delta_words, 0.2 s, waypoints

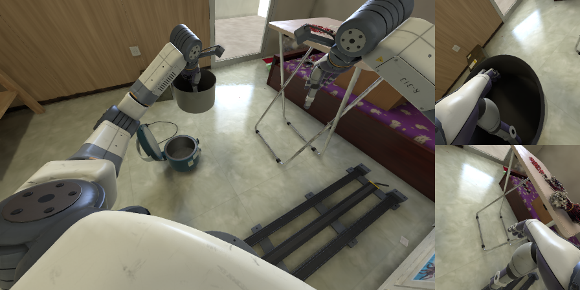R 291 257 419, 0 100 0, 41 0 91, 96, tips 15 -12 123, 21 106 124, 4 106 125, -13 107 122, -28 104 102. L -88 344 580, 2 99 -10, 15 -10 -98, 96, tips 9 15 118, 21 -130 106, 4 -130 109, -12 -131 104, -30 -122 87. Base. Camera 929, 0 77 63, 100 0 0

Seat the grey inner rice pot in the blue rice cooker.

R right 0 L left 23 down 42 away 2 ccw 3 tipright 1t517542461i500499500m498488491r500500500l491485469
